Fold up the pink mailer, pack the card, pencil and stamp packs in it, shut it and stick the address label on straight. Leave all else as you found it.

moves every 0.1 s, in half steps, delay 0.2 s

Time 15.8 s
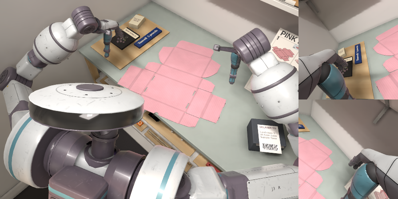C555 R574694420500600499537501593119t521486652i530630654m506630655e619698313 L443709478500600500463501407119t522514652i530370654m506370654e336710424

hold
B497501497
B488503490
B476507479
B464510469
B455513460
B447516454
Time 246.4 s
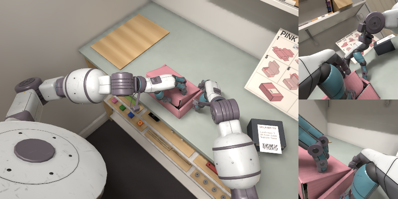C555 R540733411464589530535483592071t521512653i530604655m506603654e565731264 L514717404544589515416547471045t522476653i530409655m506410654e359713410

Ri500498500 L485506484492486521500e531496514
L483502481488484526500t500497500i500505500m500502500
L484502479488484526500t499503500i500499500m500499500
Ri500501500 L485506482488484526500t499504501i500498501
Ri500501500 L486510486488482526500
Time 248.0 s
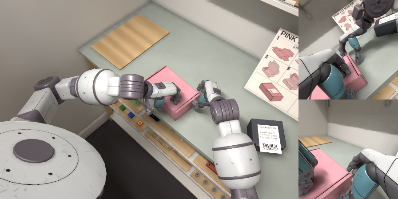C555 R539733411464589530534483592070t521512653i530603655m506603654e565731264 L506724397509599506418511444045t521475654i530410654m506409654e378716414

R555472512517502489500t500507500i500493500m500493500 L498482533497530508500t500492500i500507500m500507500
R553462496519502488500t500510500i500490500m500490500 L497470544498534506500t500489500i500510500m500509500
R533456474519502488500t500511500i500489500m500489500 L497464544499536504500t500495500i500505500m500505500
R516448446522504487500t500510500i500489500m500489500 L494470545499536502500t500495500i500505500m500505500e474456514
R509440424525504484500t500510500i500489500m500489500 L494476547499536502500t500497499m500501500
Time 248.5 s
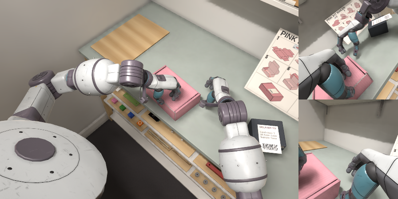C555 R549727412471587540534470589055t521520653i530595655m506595654e566730261 L505720404505600504408506462028t521466654i530418655m506417654e374710416

R513452413525502484500t500509500i500489500m500489500 L492484550499536502500t501488497i500508498m500504499
R521470408525502484500t500510500i500495500m500495500 L491488552499534502500t500499500i500502500m500502500
R531488403524502486500t500503500i500495500m500495500 L491494554499534504500t500494499i500504499m500502499
R537500399524502486500t500504500e488496359 L491496554499534504500t499505501i500498501m500500501
R540506397525502484500t500502499i500497499m500498499e483488355 L491494554499534502500
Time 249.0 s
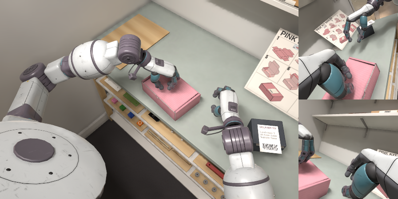C555 R554714391486579560530446578026t521534653i530581655m506581654e567732236 L503715417504600502400504495016t522459652i530423654m506422654e369701419

R542508398525502484500t501512497i500492498m500496499e475482359 L489494553499536504500t500504501
R542508398524502486500t500502500i501500500m500500501e467478364 L489494553499536504500
R541510400524502486500t500505499i500497500m500499500e462474371 L491496554500534504500
R541512400525502484500t499496501i500504501m500502500 L491498552500534504500
R543510401525502484500t500497501m500501500 L491496552500534504500
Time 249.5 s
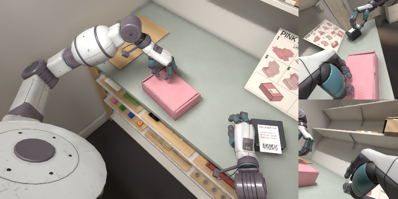C555 R566714364498564577522425563015t522541652i530575654m506577654e561729198 L500713432502600500404502529020t521462653i530422654m506421655e372698421

R543510401524504486500 L491494554500534504500
R543510401524504486500 L490494550500532504500
R544512403523502485500 L493498530500520504500
R543514411523502485500
R542518437519502488500
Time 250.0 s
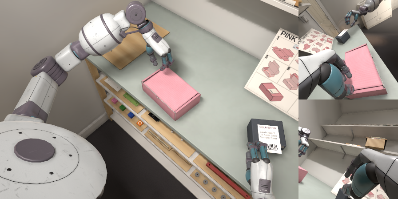C555 R578715337508544589512410543020t521538653i530578654m506579654e548722170 L498712445500600500418500557020t521462653i530422654m506421655e381696424

R544524467514502492500 L500500500501500503500
R551532502508502496500
R553540524
R545536529
R532526523
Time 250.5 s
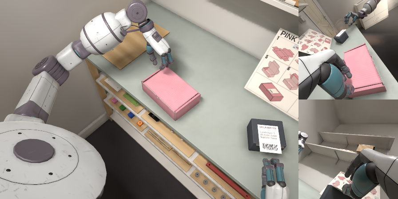C555 R590721327513531594504405531020t521538653i530578654m506578654e544720163 L497712445498600501418498558020t521462653i530422654m506421655e383696424

R517514513
hold
hold
hold
R502502518498500499500
